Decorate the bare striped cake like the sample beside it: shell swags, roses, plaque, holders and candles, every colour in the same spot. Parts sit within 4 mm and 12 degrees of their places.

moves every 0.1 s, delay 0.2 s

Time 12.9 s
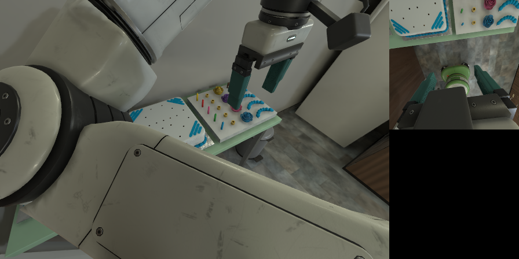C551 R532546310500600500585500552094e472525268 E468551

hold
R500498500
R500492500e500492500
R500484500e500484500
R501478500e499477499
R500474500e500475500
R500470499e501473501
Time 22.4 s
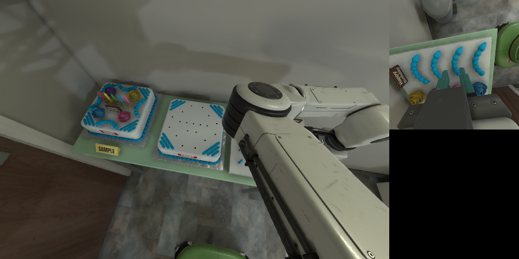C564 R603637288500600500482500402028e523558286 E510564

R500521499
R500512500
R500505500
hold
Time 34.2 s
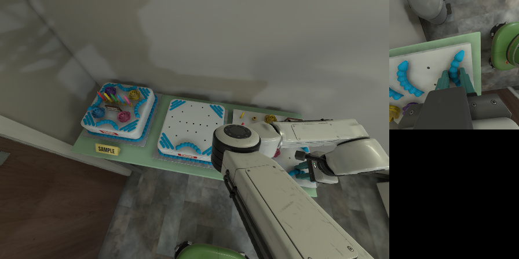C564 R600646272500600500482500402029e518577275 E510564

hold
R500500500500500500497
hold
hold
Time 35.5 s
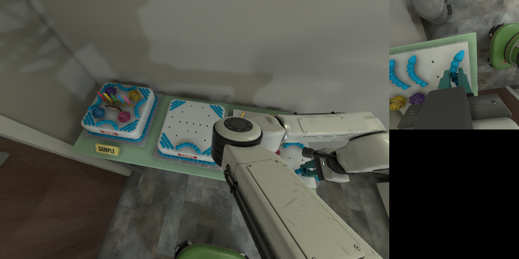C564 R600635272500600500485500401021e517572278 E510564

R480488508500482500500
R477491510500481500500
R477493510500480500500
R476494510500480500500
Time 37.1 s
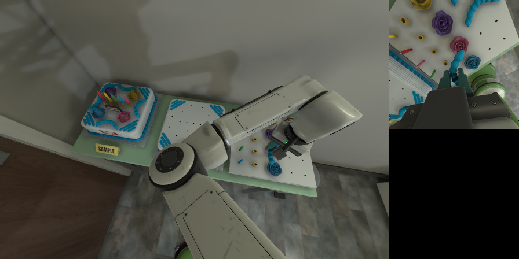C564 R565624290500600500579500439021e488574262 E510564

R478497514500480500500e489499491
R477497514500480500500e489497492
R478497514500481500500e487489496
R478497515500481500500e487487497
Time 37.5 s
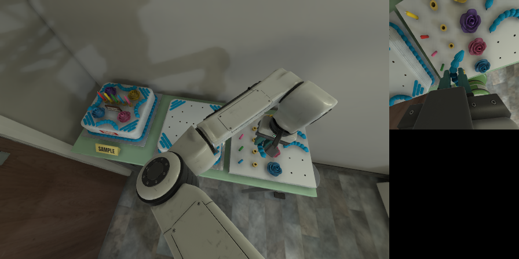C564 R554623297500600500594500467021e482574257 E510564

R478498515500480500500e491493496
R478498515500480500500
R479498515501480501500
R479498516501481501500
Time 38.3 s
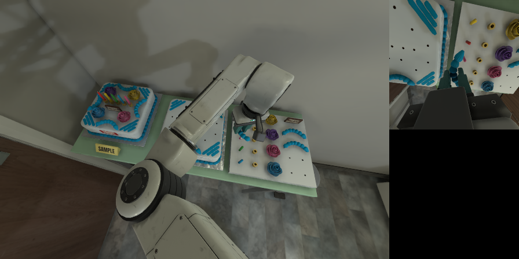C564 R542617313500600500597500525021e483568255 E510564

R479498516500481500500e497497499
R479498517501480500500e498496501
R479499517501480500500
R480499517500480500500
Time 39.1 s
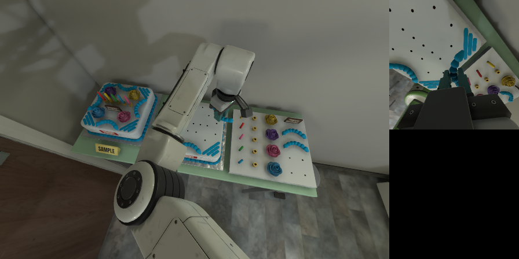C564 R524617327500600500568500573021e483567256 E510564

R481500518501481501500
R480500518501481500500e501493506
R481500518500480500500
R481501518500480500500
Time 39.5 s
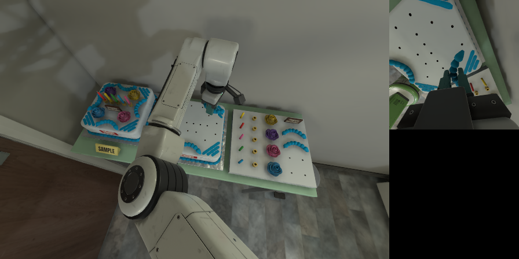C564 R516617335500600500544500590021e484565259 E510564

R480502519500482500500
R478503522501486500500
R481505520501490501500
R488509513
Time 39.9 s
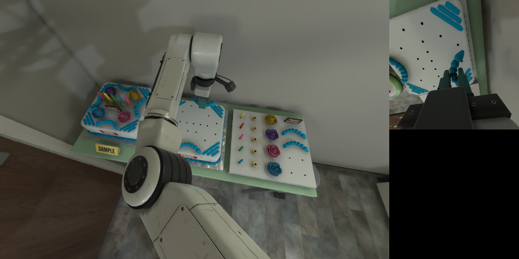C564 R503621340500600500522500598021e480566261 E510564

R493509506
hold
hold
R501500500
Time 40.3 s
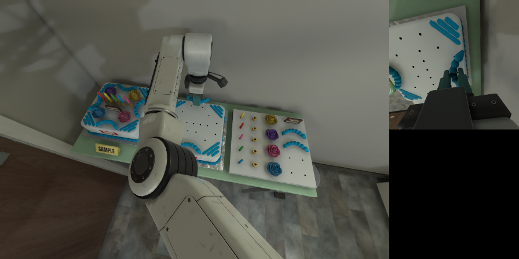C564 R499624344500600500518500598021e482566263 E510564

hold
hold
hold
R500504500
R500510500
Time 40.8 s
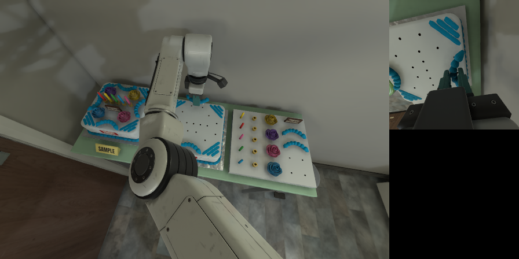C564 R499624344499600500518500598021e482566263 E510564

R500513500
R500513500
R500513500
R500512500
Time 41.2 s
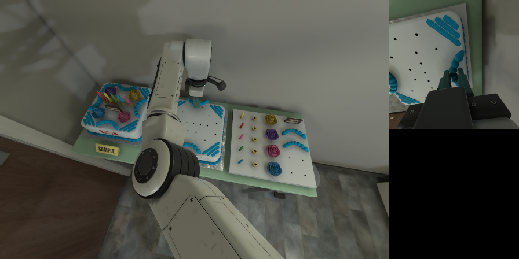C564 R499629344500600500518500598021e483568263 E510564

R500511500
R500509500
hold
R501501500
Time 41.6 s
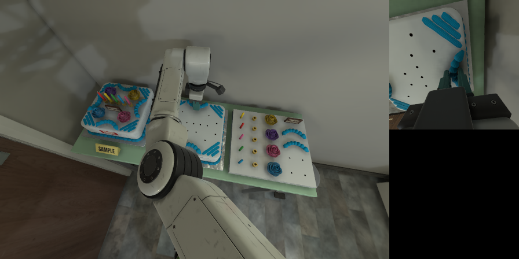C564 R499634344499600500518500598021e485570263 E510564

hold
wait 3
R500500500500500499507
hold
hold
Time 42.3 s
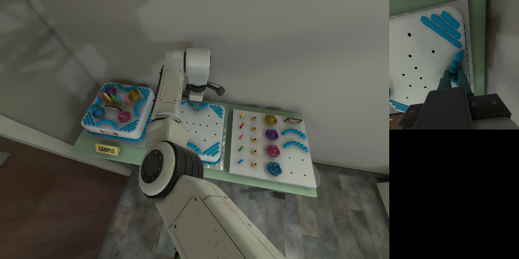C564 R499634344500600500518500598021e485570263 E510564

hold
R500498499
R500495499
R500490500e496493501
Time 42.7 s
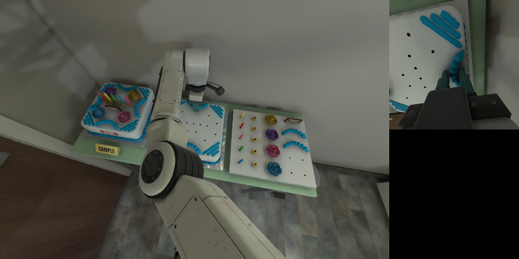C564 R499634344500600500518500598028e485570262 E510564

R501484500
R508483498
R520487495
R533491492
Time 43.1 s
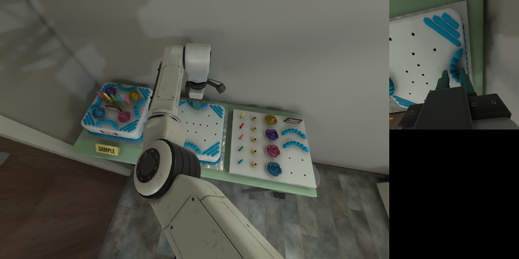C564 R501629344500600500518500598028e483568262 E510564

R545494489
R553497488e511508504
R556498487e513507507
R556499487e516508508
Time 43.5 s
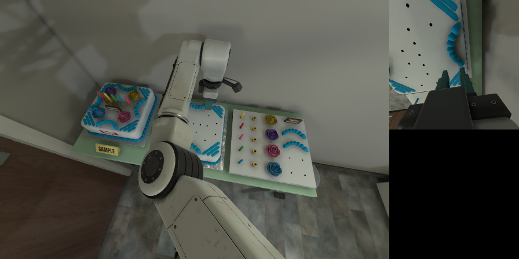C564 R518626340500600500518500598028e486571263 E510564

R556501487e520509509
R556502487e522508510
R556502487e524507511
R556502487e526507511
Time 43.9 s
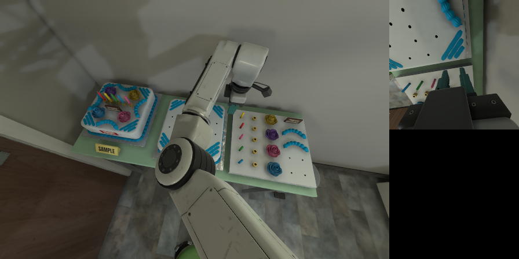C564 R541626334500600500518500598028e494574266 E510564

R556503487e528506512
R556504487e530505512
R556504487e532505512
R556505487e534504511
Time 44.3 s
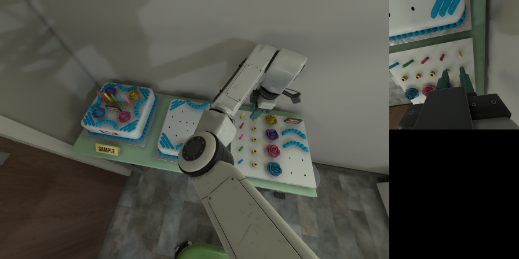C564 R564628329500600500518500598028e505577271 E510564

R556506487e536503511
R556507487e538502510
R555508487e539501509
R551509488
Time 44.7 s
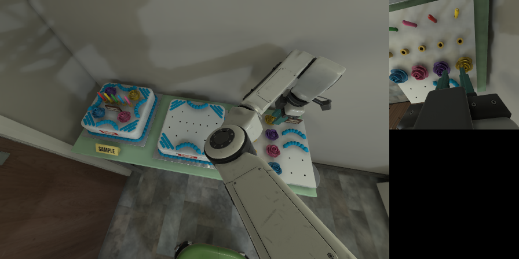C564 R587631323500600500518500598028e520578275 E510564

R546511490
R535512492
R521513495
R509511498
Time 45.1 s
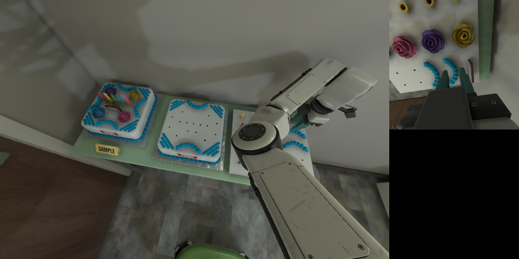C564 R606635318500600500518500598028e535579277 E510564

R503506499
hold
hold
hold
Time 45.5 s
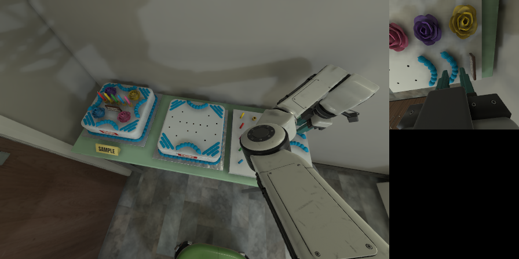C564 R609638318500600500518500598028e537580276 E510564

hold
R499506500
R499512500
R499518500
R500519500
R500514500
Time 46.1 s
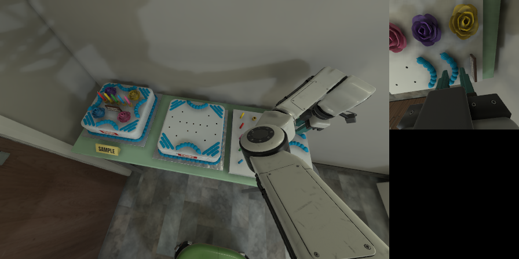C564 R608642318500600500518500598028e537581275 E510564

R500506500e501499502
hold
hold
hold
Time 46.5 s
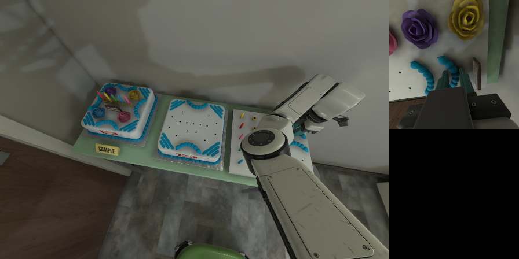C564 R608646318500600500518500598028e538582275 E510564

hold
R500500500500500500497
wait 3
R500499500500500500497
hold
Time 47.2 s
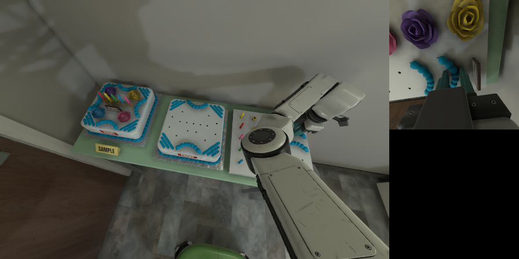C564 R608646318500600500518500598025e538581275 E510564

R500499500500500500497
hold
R500499499
R500495499
R500489500
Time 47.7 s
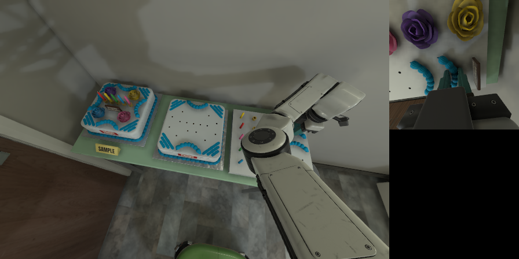C564 R608646318500600500518500598021e538581275 E510564

R500480500
R499474500500501500500
R499471500500502500500
R496473499500504500500
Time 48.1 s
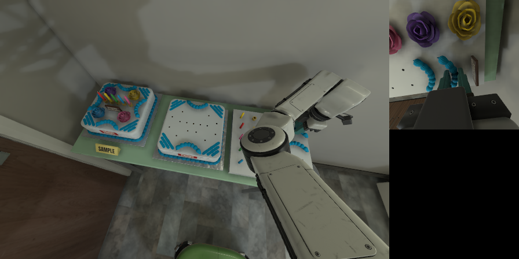C564 R608640318500600500518500598021e536580276 E510564

R486479497500507500500
R473484496500510500500e473496500
R459487495500514501500e461498496
R449488493499517501500e454500491
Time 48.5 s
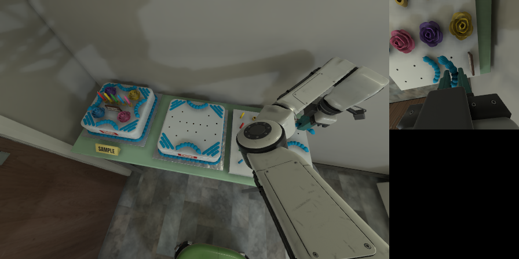C564 R604630317501600500526499597021e530577277 E510564

R444490493499519500500e450500487
R442491494499520500500e450498484
R442492495500520500500e452497482
R442493496500519500500e454495481
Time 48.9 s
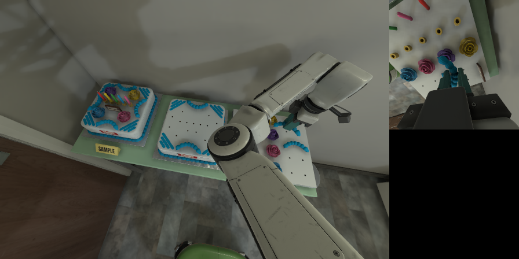C564 R589622320500600500547499588021e516574275 E510564

R442494498499519501500e456492480
R442494499499519501500e459490479
R442494499500520500500e460489478
R442494500500520500500e462488477
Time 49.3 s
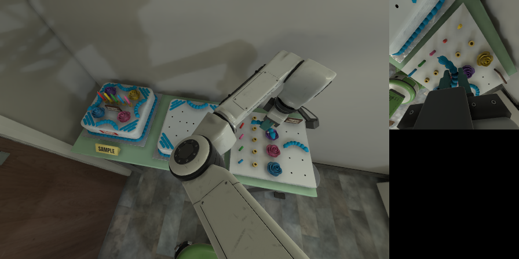C564 R565619318500600500570500572021e497571267 E510564

R442494502500519500500e466487477
R442495503499519500500e469485478
R442496504499519501500
R442496505500520501500
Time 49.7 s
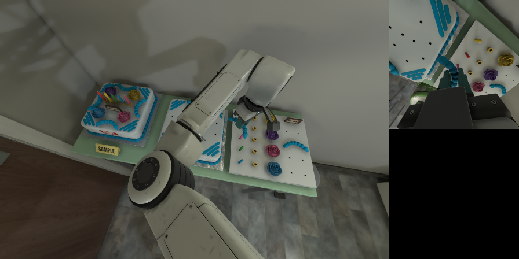C564 R541617318501600501587499550021e483566256 E510564

R442497506500520500500
R442497507500520500500e480485482
R443498509500519500500e483484486
R443499510500519501500e486485488
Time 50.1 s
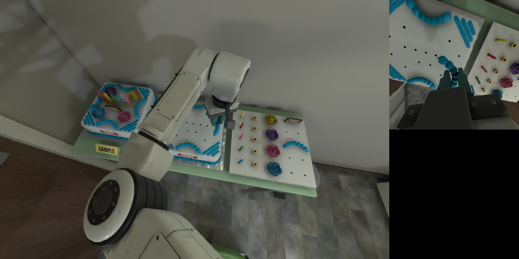C564 R511620317500600500598500522021e466564246 E510564

R443501511500520501500e490487492
R444502511500519500500e493489495
R451504511500515500500e496492499
R460506509500510500500e498494500
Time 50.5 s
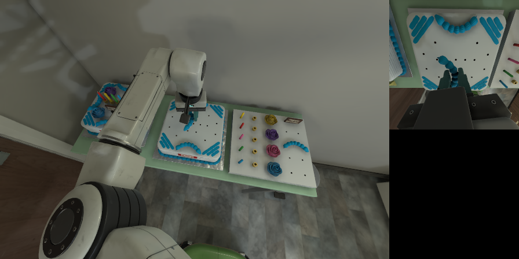C564 R487620322500600500600500494021e462558243 E510564

R474509507
R485510504
R495508502
R499504500501500501500
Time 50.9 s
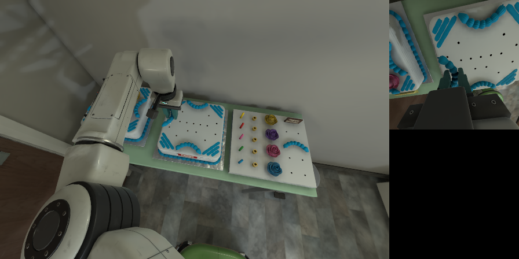C564 R478619327500600499599499484021e469554246 E510564

hold
hold
R500499500
hold
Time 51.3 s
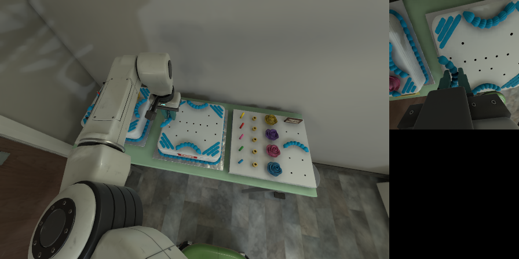C564 R472624325500600500598500482021e462558244 E510564

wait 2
R500505500
R500510500
R501513499
R501513499
R500513500500501500500
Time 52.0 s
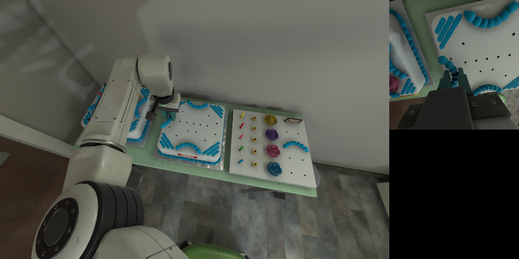C564 R472627325500600500598500482021e463559244 E510564

R500512500
R500510500
R500508500
R500505500
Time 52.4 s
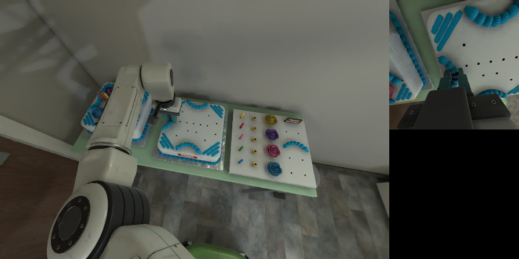C564 R472632325500600500598500481021e464562244 E510564

hold
hold
R500500500500500500508
hold
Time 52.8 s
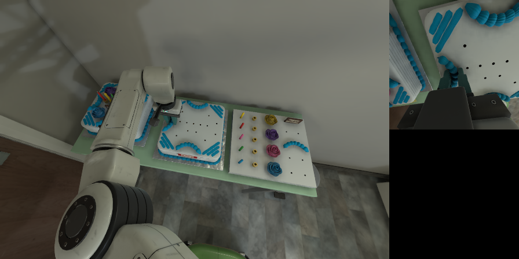C564 R472634325500600500598500481021e465563244 E510564

hold
hold
hold
R500497499
R500494499
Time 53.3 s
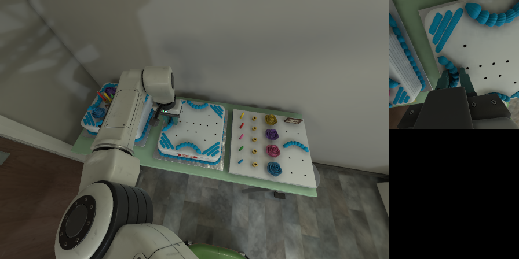C564 R472634325500600500598500481029e465563244 E510564

R500488500
R503483500
R512484498
R523489496500502500500e498496499
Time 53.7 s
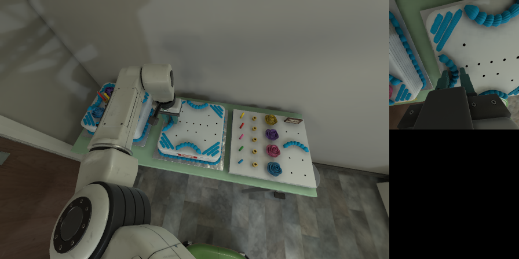C564 R472630325500600500598500481029e464561244 E510564

R536493494500508500500e500499501
R545495493500514500500e502501503
R551497492500517499500e504502506
R552498492499519499500
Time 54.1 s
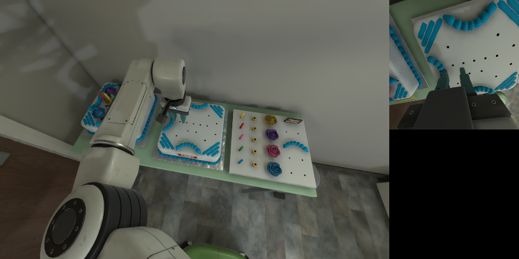C564 R486627323499600500596501471029e463561243 E510564

R552499491499519500500
R552500491500519500500
R553500492500519500500
R552500492500519500500e513501518
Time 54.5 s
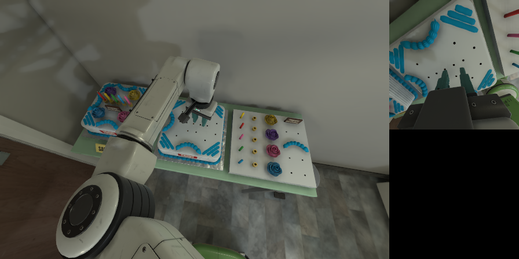C564 R507626319500600500584500446029e467562247 E510564

R552501491500519500500e514500519
R552501491500519499500e516501520
R553502492500519499500e520502522
R552503492500519500500
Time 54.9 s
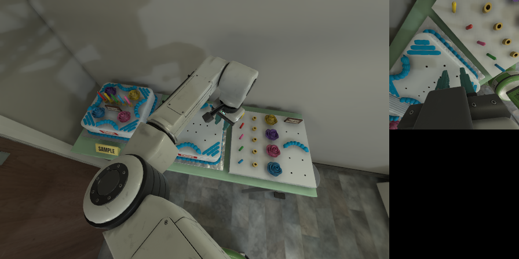C564 R529626316500600500567500425029e473562255 E510564

R552503492500519500500
R552503492500519500500
R552503492500519500500
R552503491500519500500e531500524
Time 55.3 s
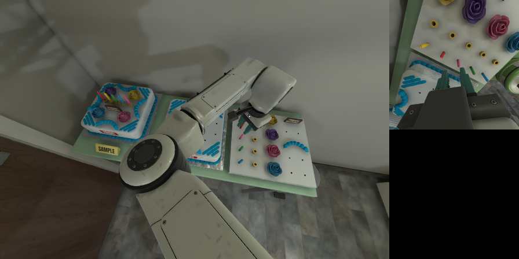C564 R551628312500600500544500410029e483564265 E510564

R552504491500519499500e533499523
R552504492500519499500
R552505492500519500500
R552506491500519500500
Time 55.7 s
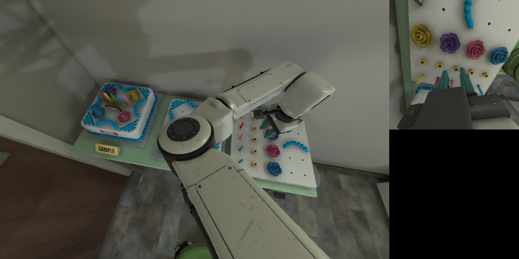C564 R578626313500600500519500402029e503560277 E510564

R552507491500519500500
R551508492500518500500e543500515
R546509493500514500500e540499512
R538509494500509499500
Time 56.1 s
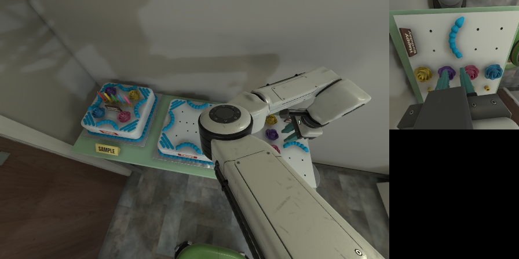C564 R594633305499600500490500400029e515565281 E510564

R525511496500505499500
R513512498
R505508499
hold
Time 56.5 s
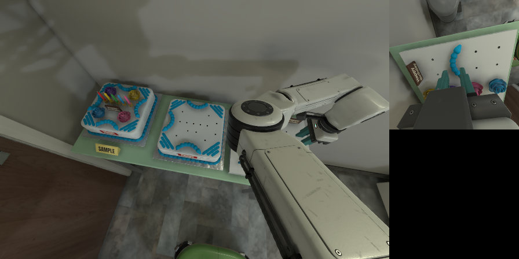C564 R605637303500600500481500402029e526566283 E510564

R500500500
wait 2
R500505500
R500512500
R500518499
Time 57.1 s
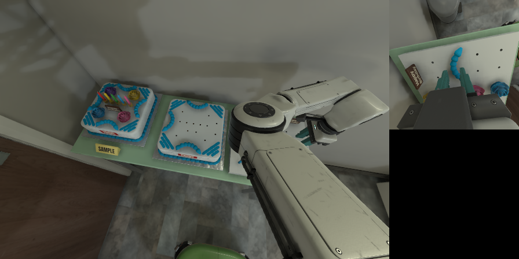C564 R606639303500600500481500402029e526567283 E510564

R499519500
R500513500
R500506500
hold
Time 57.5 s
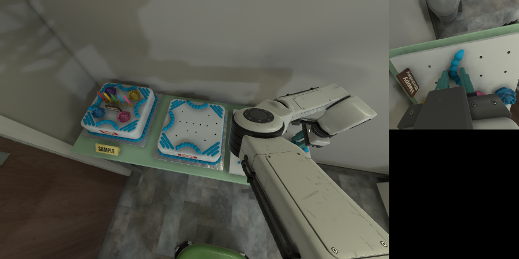C564 R605646303500600500481500402029e527571281 E510564

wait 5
R500499499
hold
hold
hold
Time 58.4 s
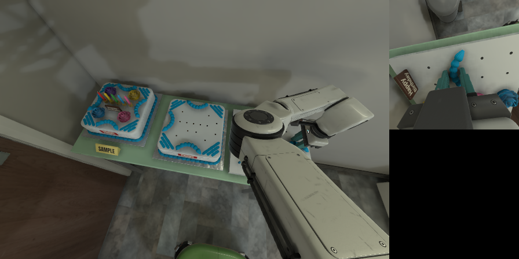C564 R606646303500600500481500402029e527571281 E510564

R500500500500500500497
R500500500500500500496
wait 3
R500499500500500500497
hold
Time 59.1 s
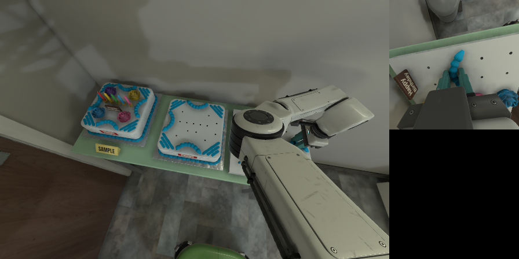C564 R606646303500600500481500402025e527571281 E510564

R500500500500500500497
hold
hold
R500497500
R500492500
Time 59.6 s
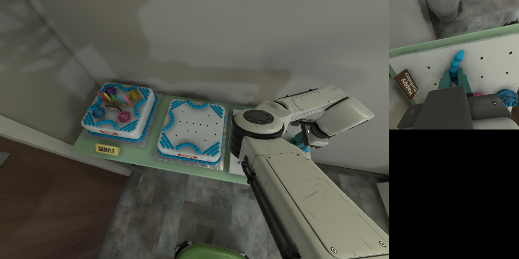C564 R606646303500600500481500402021e527571281 E510564

R500485500
R500479499e497488506
R497474500500497500500
R493470501500493500500
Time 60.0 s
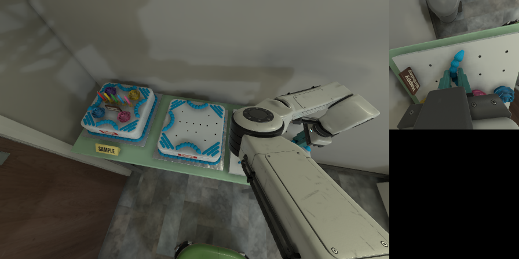C564 R606641303500600500481500402021e527568282 E510564

R485471502500488500500
R476475504500484500500
R468481505500481500500
R465485505500481500500e469495493
